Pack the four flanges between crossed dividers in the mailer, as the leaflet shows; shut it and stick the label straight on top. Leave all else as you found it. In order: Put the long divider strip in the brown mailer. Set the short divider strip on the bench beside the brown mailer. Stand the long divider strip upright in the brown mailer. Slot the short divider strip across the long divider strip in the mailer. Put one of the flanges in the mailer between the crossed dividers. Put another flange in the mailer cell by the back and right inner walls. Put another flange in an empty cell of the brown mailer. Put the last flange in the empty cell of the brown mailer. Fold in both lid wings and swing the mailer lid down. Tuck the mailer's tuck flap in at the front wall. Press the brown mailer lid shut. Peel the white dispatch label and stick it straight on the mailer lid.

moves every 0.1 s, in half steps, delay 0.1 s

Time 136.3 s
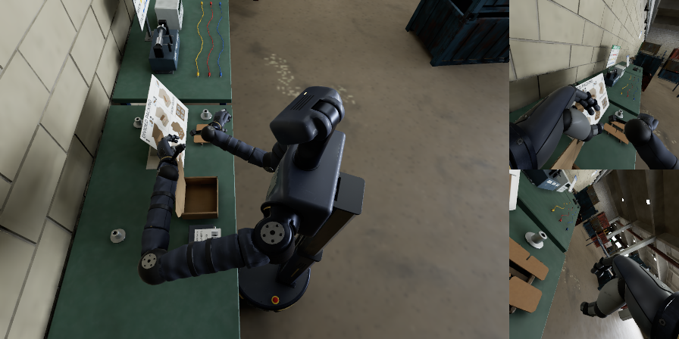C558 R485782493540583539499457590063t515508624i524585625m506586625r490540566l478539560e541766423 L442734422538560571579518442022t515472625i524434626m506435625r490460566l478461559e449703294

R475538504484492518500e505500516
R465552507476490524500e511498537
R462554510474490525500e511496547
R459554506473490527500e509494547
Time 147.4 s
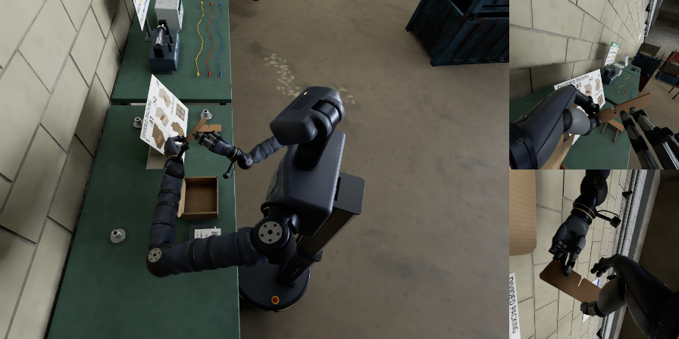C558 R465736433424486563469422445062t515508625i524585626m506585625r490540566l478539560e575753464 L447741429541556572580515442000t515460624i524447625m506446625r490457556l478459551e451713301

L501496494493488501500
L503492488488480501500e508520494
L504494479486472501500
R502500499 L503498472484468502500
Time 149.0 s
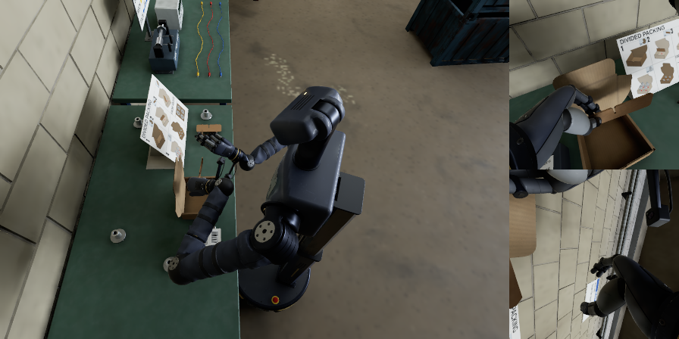C558 R465736432424486563469422445062t515508625i524585626m506585625r490540566l478539560e574753464 L460774395490591540599511501000t515460624i524447625m506446625r490457556l478459551e462735299

L493598478477490493500e518524514
L492576483481492495500e514518512
L493550488488494497500e509512508
L496524495
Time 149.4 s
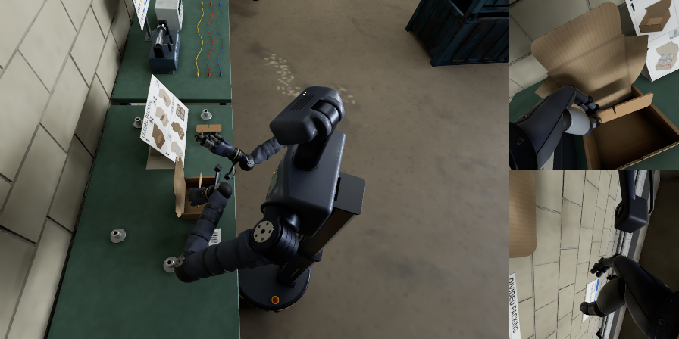C558 R465736432424486563469422445062t515508625i524585626m506585625r490540566l478539560e574753464 L458792390491596525600507506000t515460624i524447625m506446625r490457556l478459551e466740302

hold
L500500500
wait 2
R498502504499502498500
R491510512495502497500
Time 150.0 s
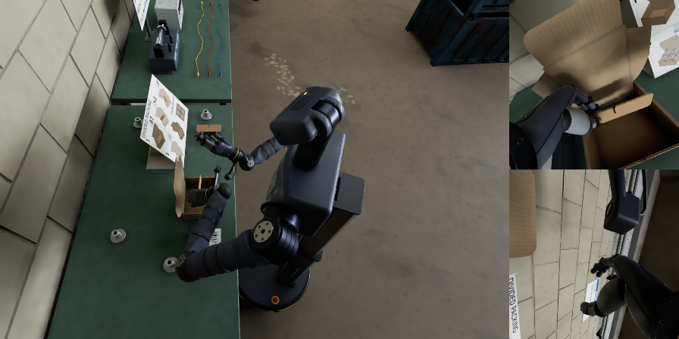C558 R465736432424486563469422445062t515508625i524585626m506585625r490540566l478539560e574753464 L458794390491597524600507507000t515460624i524447625m506446625r490457556l478459551e466741302

R483520524492504493500e491498502
R474530538488508491500e487498505
R469540555485510487500e484498505
R465550566479514483500e484498505
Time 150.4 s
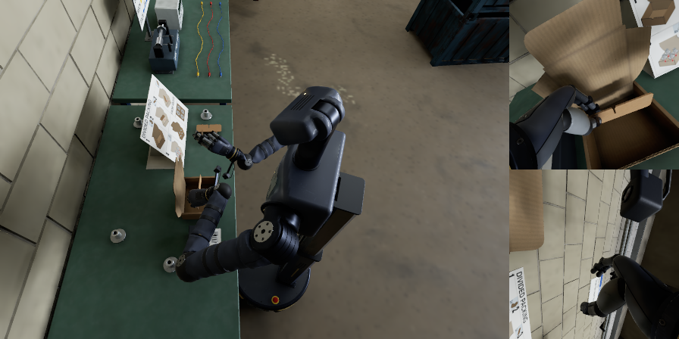C558 R462740437426493566464421451062t515508625i524585626m506585625r490540566l478539560e573753464 L458794390491597524599507507000t515460624i524447625m506446625r490457556l478459551e466740302

R463556580475516484500e479498506
R463564592471520482500e477498506
R465570604465524482500e474498505
R471574612461530480500e469496506
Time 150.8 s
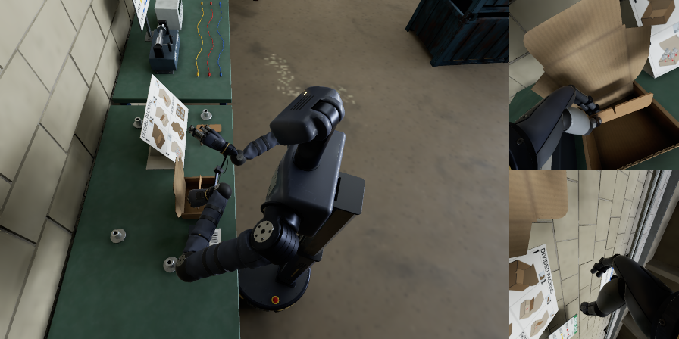C558 R453755458436517575448419474062t515508625i524585626m506585625r490540566l478539560e567752466 L458794390491597524600507507000t515460624i524447625m506446625r490457556l478459551e466740302

R477578617458532482500e468494507
R485578621455536485500e468494507
R495580621450540485500e466492509
R506578615449542487500e467490510
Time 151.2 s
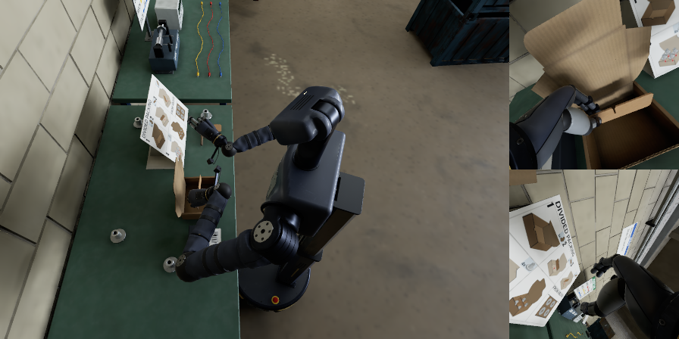C558 R450773483459548578437424513062t515508625i524585626m506585625r490540566l478539560e560751468 L458794390491597524599507507000t515460624i524447625m506446625r490457556l478459551e466740302

R516574607449542490500e467488510
R521570595448544492500e467488510
R526566581448546495500e466488509
R527560567448544498500e468488507
